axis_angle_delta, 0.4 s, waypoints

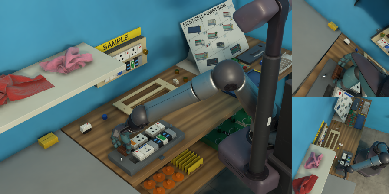R 344 484 56, -2 1 -100, 97 24 -1, 50, tips 14 15 124, 23 80 126, 6 80 125, -10 43 57, -22 41 51. Base. Camera -785 955 1148, 73 -38 -57, -50 -87 -5

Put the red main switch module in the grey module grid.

position: 6.2 -4.9 3.0; rotation: -0.03 -0.01 -1.00 2.0; gripper: 5.8; thumb: 0.1 -0.4 0.0; index: 0.0 0.3 0.0; middle: 0.0 0.3 0.0; ring: 0.1 -0.4 0.6; little: 0.1 -0.2 0.6
base: 0.0 0.0 0.0
